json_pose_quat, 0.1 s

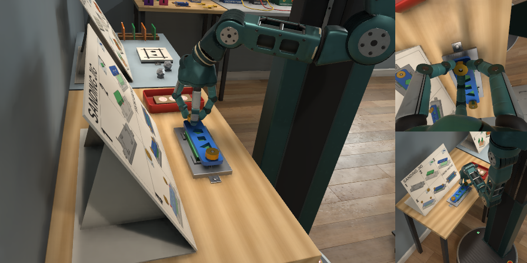R -33 -332 56, 0 0 -100, 52 85 0, 25, tips 0 -22 152, 18 10 151, -17 10 152. Base. Camera 673 -388 432, -86 8 -51, 5 100 9
{"arm": {"position": [-0.033, -0.332, 0.056], "rotation": [0.002, 0.272, 0.962, 0.000], "gripper": 0.025, "thumb": [0.000, -0.022, 0.152], "index": [0.018, 0.010, 0.151], "middle": [-0.017, 0.010, 0.152]}, "base": [0.000, 0.000, 0.000]}

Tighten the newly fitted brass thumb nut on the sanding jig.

{"arm": {"rotation": [0.001, 0.423, 0.906, -0.001], "gripper": 0.006, "thumb": [0.000, 0.009, 0.132], "index": [-0.018, -0.011, 0.121], "middle": [0.020, -0.011, 0.120]}}
